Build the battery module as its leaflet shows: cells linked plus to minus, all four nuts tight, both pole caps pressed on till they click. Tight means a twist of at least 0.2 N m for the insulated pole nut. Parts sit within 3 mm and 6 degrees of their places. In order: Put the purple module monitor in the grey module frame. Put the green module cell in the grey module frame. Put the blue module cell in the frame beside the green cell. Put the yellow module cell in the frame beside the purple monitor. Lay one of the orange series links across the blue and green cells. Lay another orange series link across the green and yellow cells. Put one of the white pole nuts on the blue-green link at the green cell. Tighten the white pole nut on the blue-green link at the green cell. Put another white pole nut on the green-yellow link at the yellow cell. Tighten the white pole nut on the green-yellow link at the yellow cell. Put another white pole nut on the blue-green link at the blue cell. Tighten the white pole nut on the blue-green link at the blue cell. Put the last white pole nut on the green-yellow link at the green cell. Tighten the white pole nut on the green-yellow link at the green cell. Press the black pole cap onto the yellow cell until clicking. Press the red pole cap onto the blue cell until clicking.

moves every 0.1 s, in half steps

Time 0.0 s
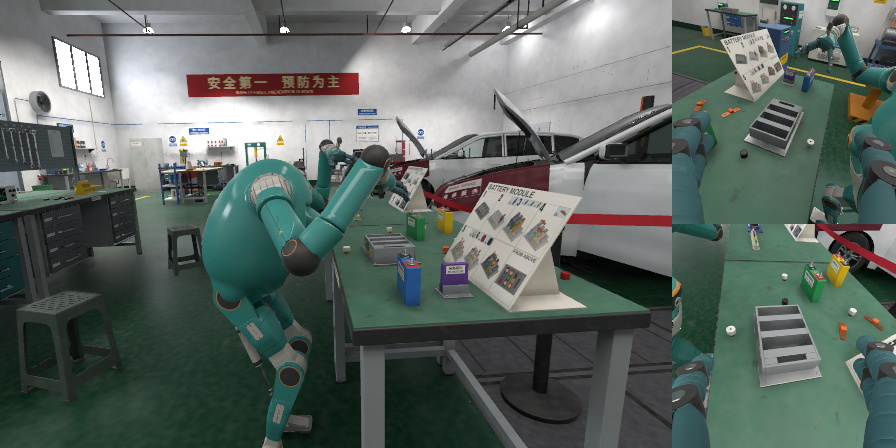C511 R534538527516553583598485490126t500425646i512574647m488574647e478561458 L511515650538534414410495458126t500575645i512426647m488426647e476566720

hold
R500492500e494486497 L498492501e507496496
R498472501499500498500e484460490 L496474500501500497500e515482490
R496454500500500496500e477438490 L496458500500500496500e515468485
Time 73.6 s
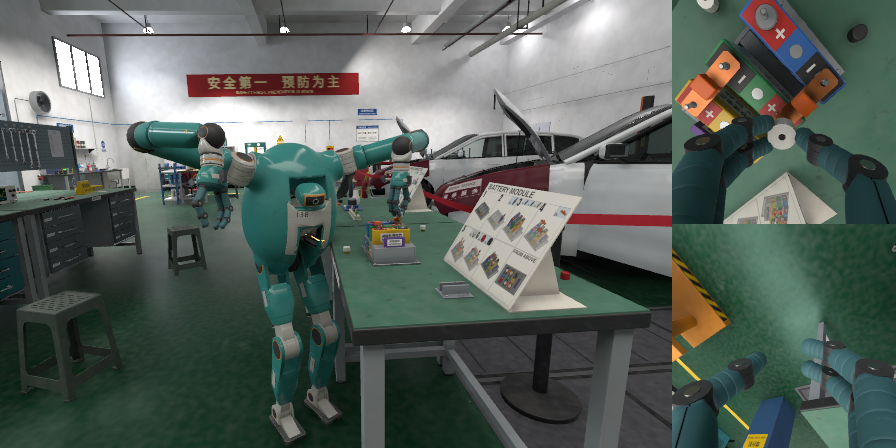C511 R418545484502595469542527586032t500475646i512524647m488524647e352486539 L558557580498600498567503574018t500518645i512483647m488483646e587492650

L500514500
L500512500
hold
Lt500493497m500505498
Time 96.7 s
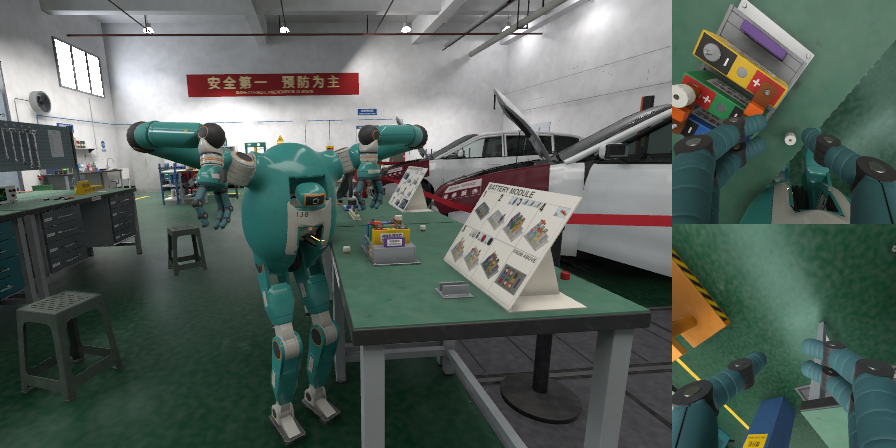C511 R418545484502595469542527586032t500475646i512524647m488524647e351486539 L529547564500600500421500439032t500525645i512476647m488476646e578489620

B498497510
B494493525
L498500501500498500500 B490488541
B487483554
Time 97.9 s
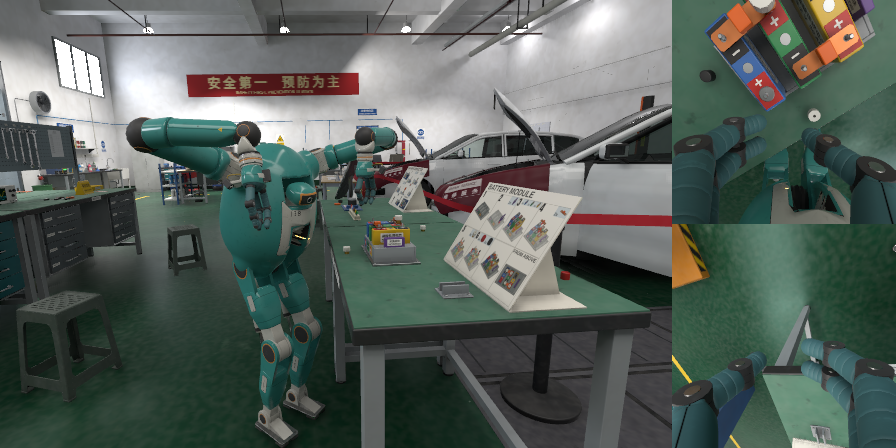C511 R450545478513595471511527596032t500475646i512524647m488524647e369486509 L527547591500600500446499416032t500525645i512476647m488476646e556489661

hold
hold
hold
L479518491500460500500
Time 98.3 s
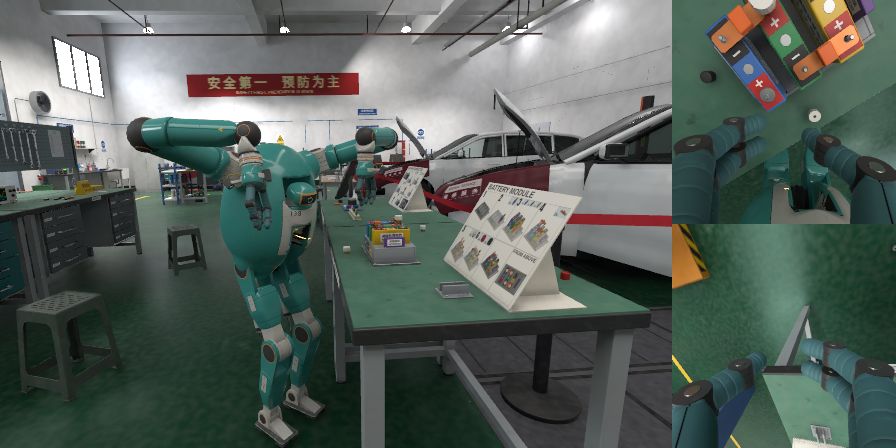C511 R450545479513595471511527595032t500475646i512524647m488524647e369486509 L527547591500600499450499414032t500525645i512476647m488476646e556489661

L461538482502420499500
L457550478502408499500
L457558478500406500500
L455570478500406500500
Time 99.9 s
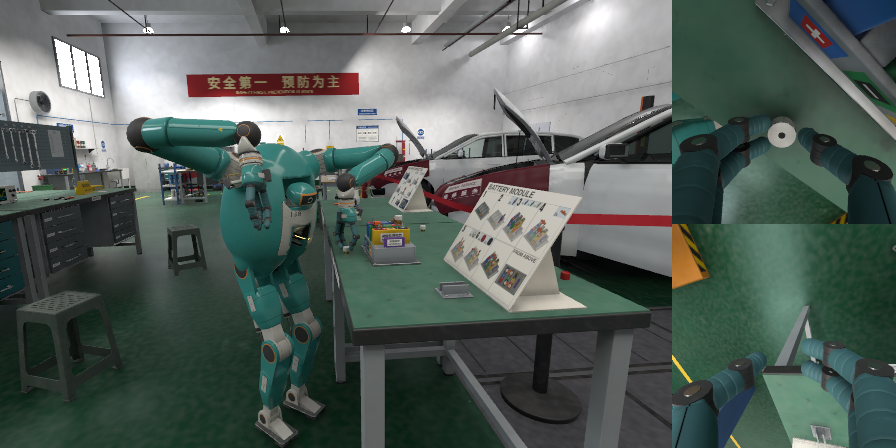C511 R450545479513595471511527595032t500475646i512524647m488524647e369486509 L510588582501600500568500426023t500521645i512481647m488480646e553506638

Lt500499500i500501500m500501500
Lt500494498i500505498m500505498
L500496500t500487495i500511496m500510496
L500478500t500481492i500515494m500514495
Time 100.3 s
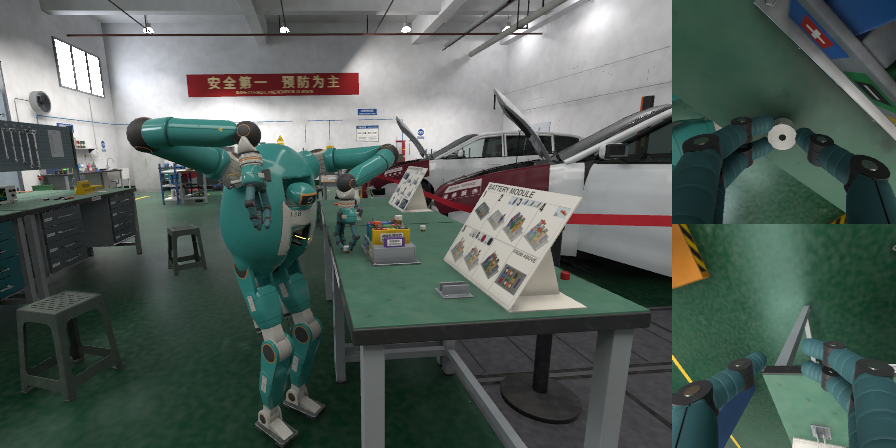C511 R450545479513595471511527595032t500475646i512524647m488524647e369486509 L510588582501600500568500426018t500518644i512483646m488483645e553506638

L500458500t500483493
L500450500i500513495
L500454500
L500470500t500485494i500512496m500512496
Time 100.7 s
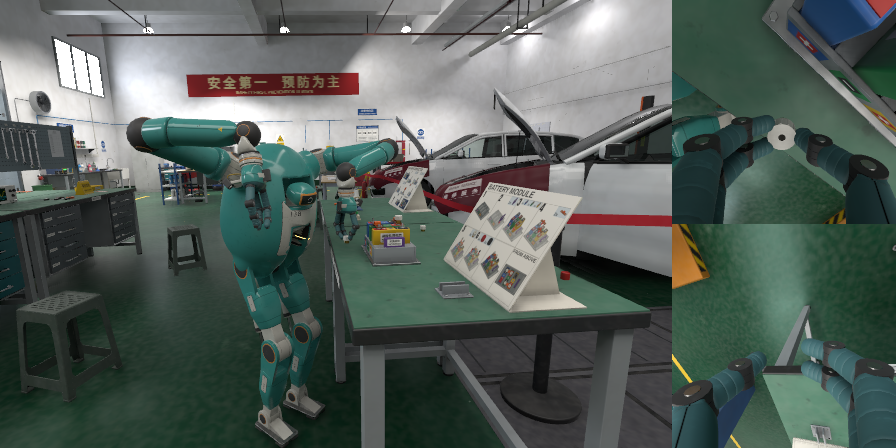C511 R450545479513595471511527595032t500475646i512524647m488524647e369486509 L510577582501600500568499427017t500517644i512484646m488484646e553500639

Lm500511496
Lt500486494
hold
L502494499500498500500t500486495i500511496
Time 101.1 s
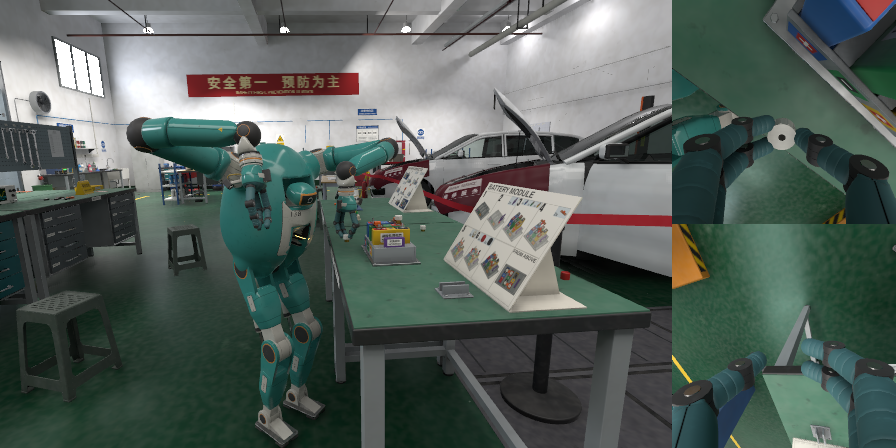C511 R450545479513595471511527595032t500475646i512524647m488524647e369486509 L510577582500600500568500427017t500517644i512484646m488484646e553500639

L510462493500482500500m500510497
L522428486500460500500e496452513
L534428478501436502500e494452514
L542442471501420502500t500487495
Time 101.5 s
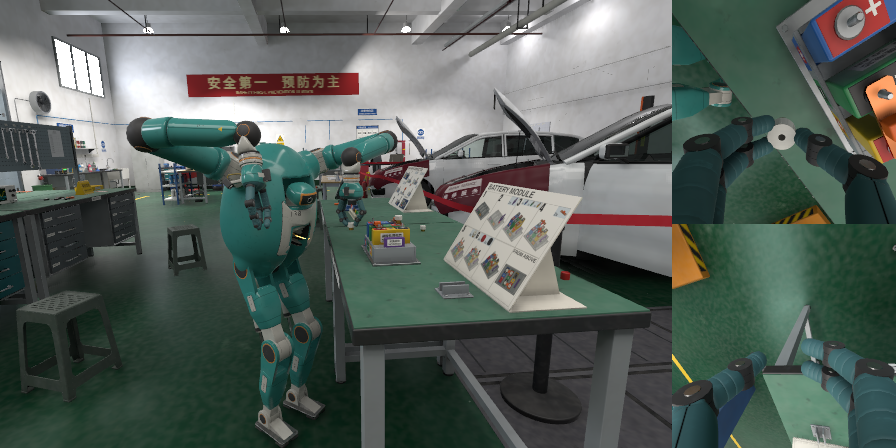C511 R450545479513595471511528595032t500475646i512524647m488524647e369486509 L515563578500600500590500456017t500517645i512484646m488484646e552492642

L547454469501412502500t500488495i500510497m500510497
L547460469501410502500m500509497
L547462469500410500500t500489496i500509497
L547466469500412500500
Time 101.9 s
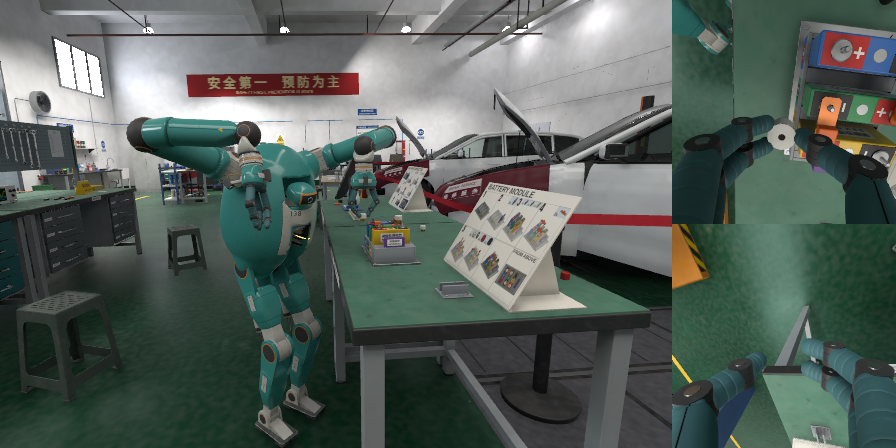C511 R450545479513595471511527595032t500475646i512524647m488524647e369486509 L526554572499600499597501523017t500517645i512483646m488483646e551487642

L547472469501412502500t500490496
L547478469501412502500m500508497
L543490471503414501500
L540504472503422501500
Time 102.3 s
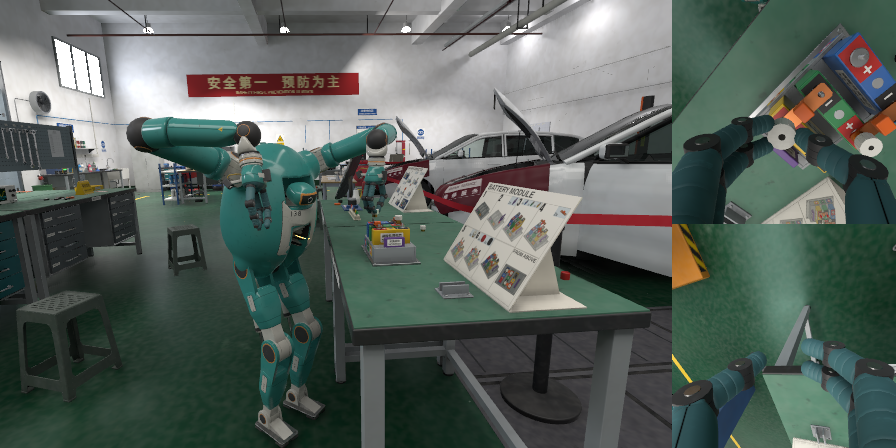C511 R450545479513595471511527595032t500475646i512524647m488524647e369486509 L536551565498600499562502578017t500518645i512483646m488483646e549485639

L523506483500454500500
L509502495
L501500502500498500500
L500500500500500500500
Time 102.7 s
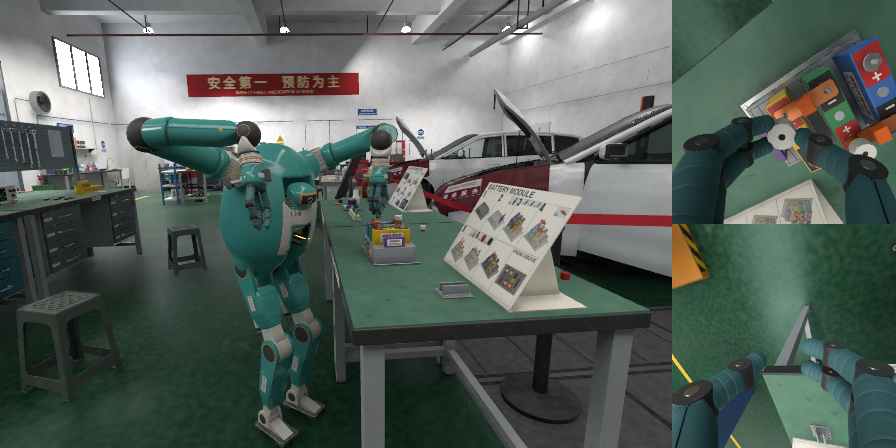C511 R450545479513595471511527595032t500475646i512524647m488524647e369486509 L538551564498600498551502586017t500518645i512483646m488483646e549485638

hold
L500500500
hold
L501508502500496500500
L501524502499490498500
L501530502499490498500
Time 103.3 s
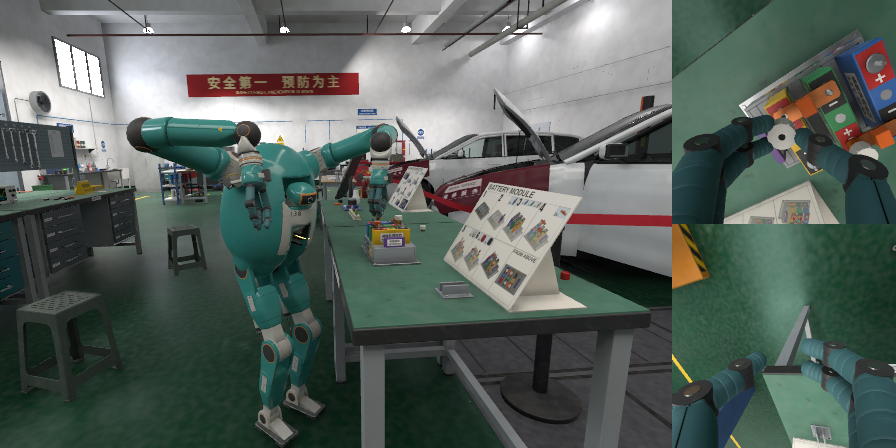C511 R450545479513595471511527595032t500475646i512524647m488524647e369486509 L538554564499600498548502588017t500518645i512483646m488483646e549486638

L500522500
L500516500
L500514500
L500510500
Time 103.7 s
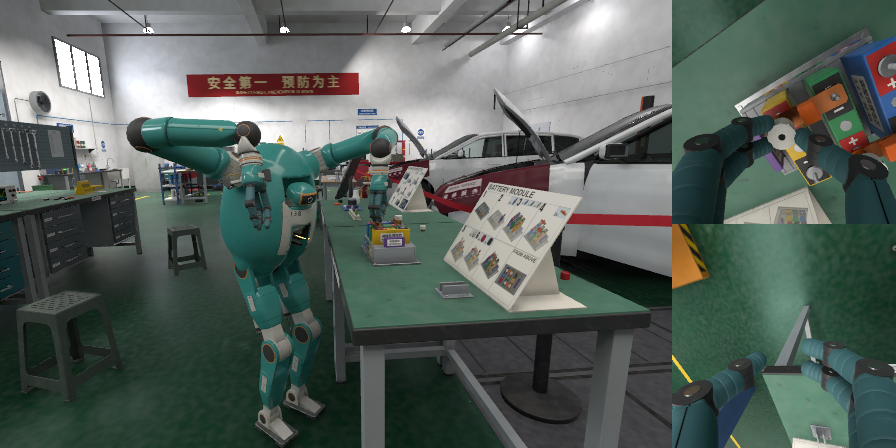C511 R450545479513595471511527595032t500475646i512524647m488524647e369486509 L538558564499600498546502589017t500518645i512483646m488483646e549488638

hold
L500502500
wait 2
L500500500499550498500
L500500500497598499500e502508499
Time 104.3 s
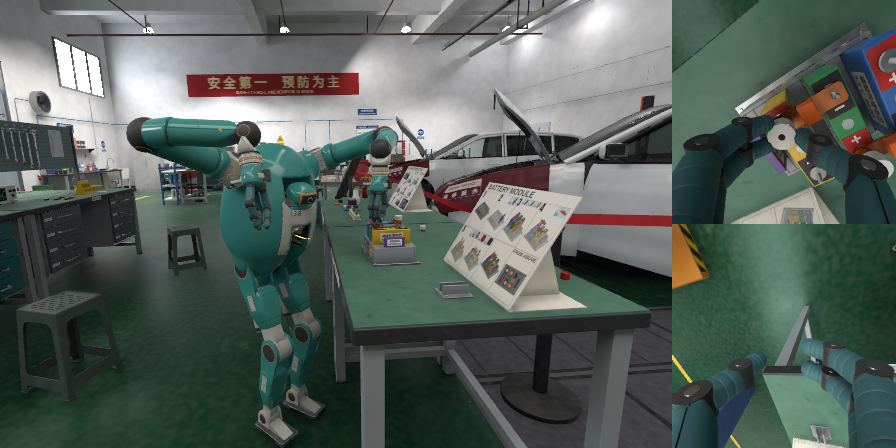C511 R450545479513595471511527595032t500475646i512524647m488524647e369486509 L538558564499600498559502581017t500518645i512483646m488483646e550488638

L501500497497614499500
L501500497499618498500
L501500497498618496500
L501500497498616496500
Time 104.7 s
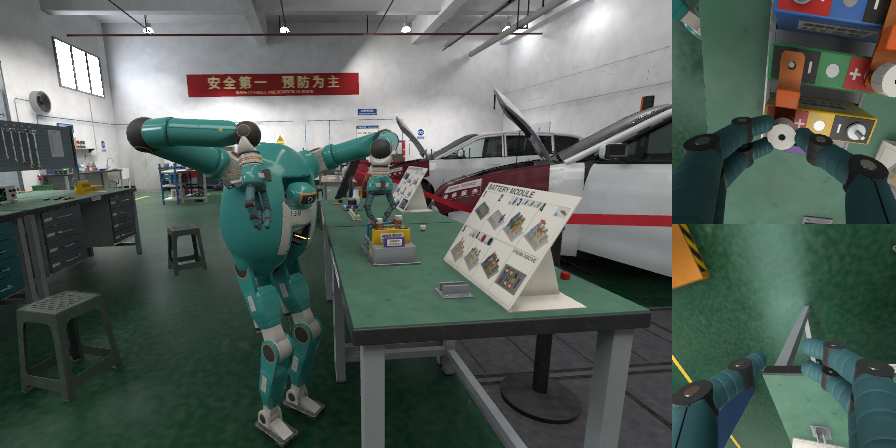C511 R450545479513595471511527595032t500475646i512524647m488524647e369486509 L538558564499600498600501506017t500518645i512483646m488483646e550491638

L499500498499616498500
L499500498499618498500
L499500498497618499500
L498500496497616499500
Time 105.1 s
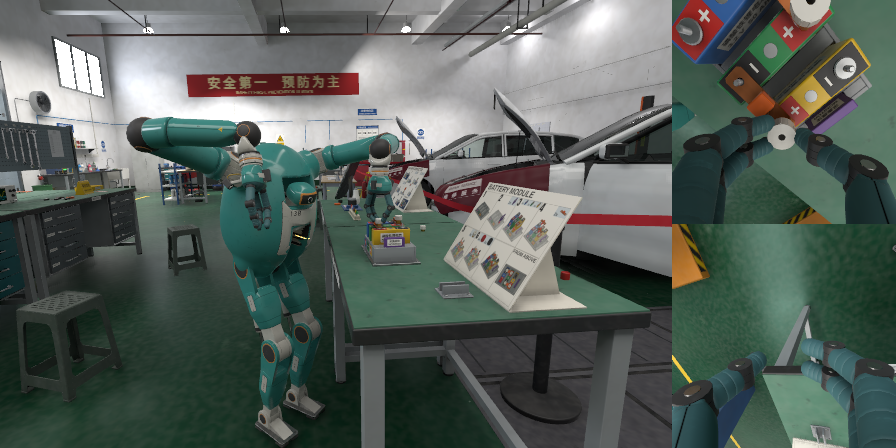C511 R450545479513595471511527595032t500475646i512524647m488524647e369486509 L538559563500600499568500426017t500518645i512483646m488483646e551495637

L498500496499616498500e499506494
L499500498499616498500
L497500499500616500500
L497500499498616501500
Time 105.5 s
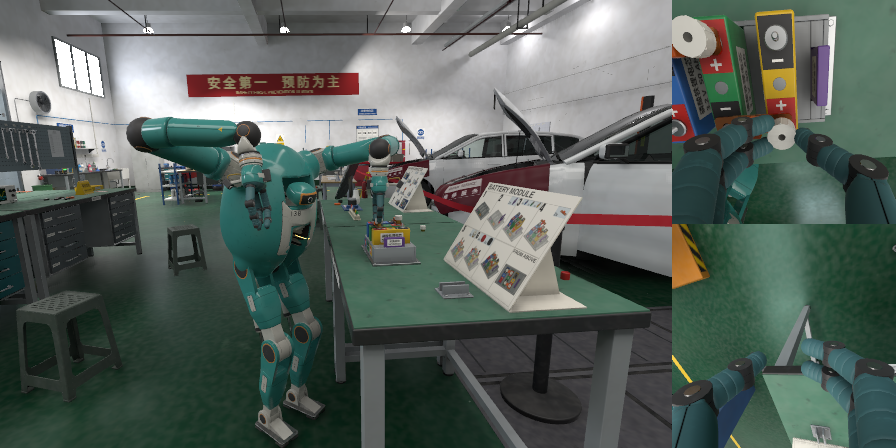C511 R450545479513595471511527595032t500475646i512524647m488524647e369486509 L538559563500600500486500401017t500518645i512483646m488483646e551497636

L497500499498618501500
L498498501497616499500
L498500501497618499500
L498500501498616501500e501504502
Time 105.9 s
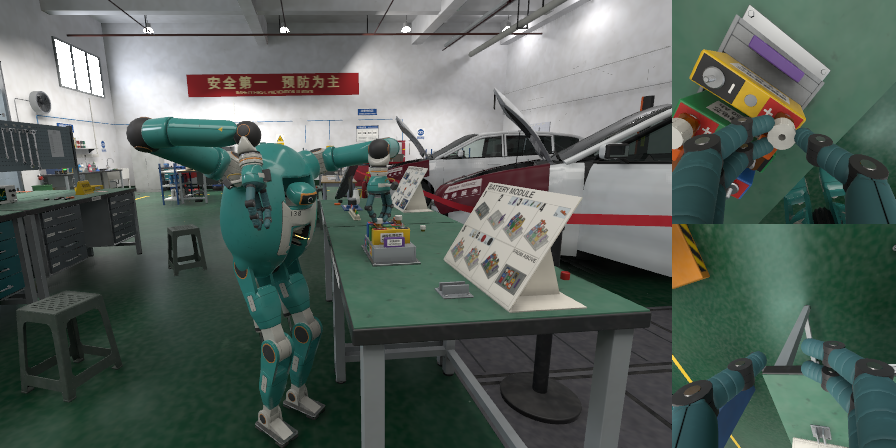C511 R450545479513595471511527595032t500475646i512524647m488524647e369486509 L537559563500600500415500448017t500518645i512483646m488483646e552500637

L498500501498618501500
L498498501498618501500
L501500502498618501500
L501500502498616501500
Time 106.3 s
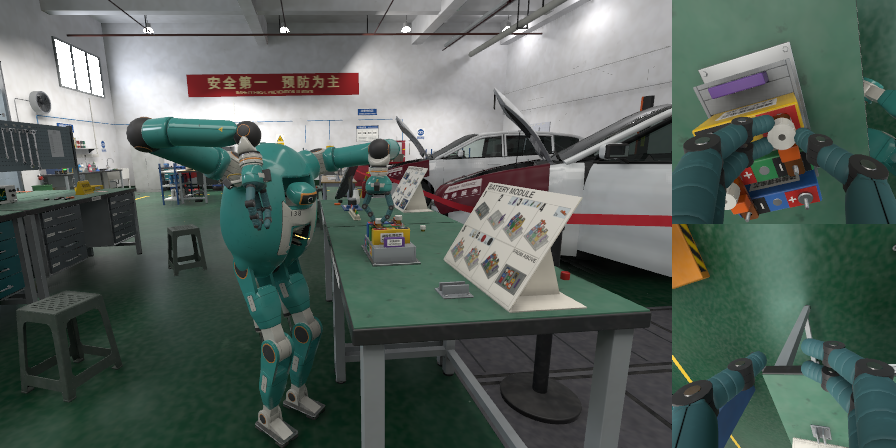C511 R450545479513595471511527595032t500475646i512524647m488524647e369486509 L537559564500600500406500534017t500518645i512483646m488483646e552501637

L501498502497616499500
L501498502497616499500t500492497i500507498m500507498
L501496502500616500500t500497499i500502499m500502499
L503494501500600500500t500501500i500499500m500499500e499496498
